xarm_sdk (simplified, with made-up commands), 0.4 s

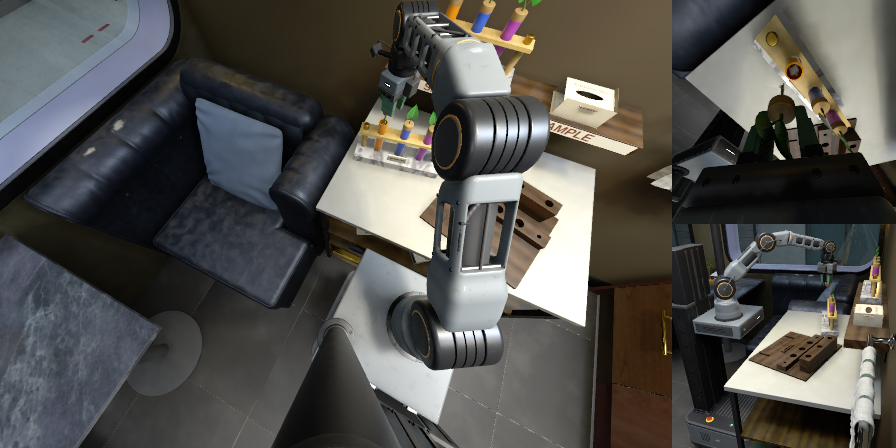R 537 306 242, 0 -1 -100, 95 -31 0, 29. Base. Camera -10 193 701, 33 17 -93, 47 -88 0
arm.set_servo_cartesian([536.5, 305.7, 242.4, -180.0, 0.4, 72.1])
arm.set_gripper_position(260)
base.move(0.0, 0.0, 0.0)

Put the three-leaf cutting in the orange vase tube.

arm.set_servo_cartesian([563.4, 311.4, 235.7, -179.9, -0.1, 82.1])
arm.set_gripper_position(241)
